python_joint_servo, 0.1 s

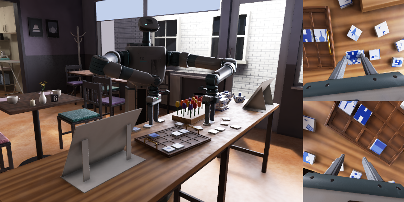R joints 90 28 -109 121 -101 74 50, 477 -90 812, 0 0 -100, 69 -72 0, 68. L joints 85 42 -97 100 84 -80 -93, 610 236 824, 0 0 -100, -46 89 1, 51. Torso joints 667. Base. Camera 1804 -591 1276, -91 33 -23, 34 94 1
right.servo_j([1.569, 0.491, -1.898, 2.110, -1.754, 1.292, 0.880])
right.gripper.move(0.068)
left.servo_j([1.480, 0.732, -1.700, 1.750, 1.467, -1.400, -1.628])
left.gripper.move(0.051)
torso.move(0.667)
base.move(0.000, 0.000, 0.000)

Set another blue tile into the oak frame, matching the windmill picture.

right.servo_j([1.596, 0.586, -1.966, 2.218, -1.799, 1.256, 0.419])
left.servo_j([1.476, 0.565, -1.691, 1.657, 1.470, -1.403, -1.600])
left.gripper.move(0.042)
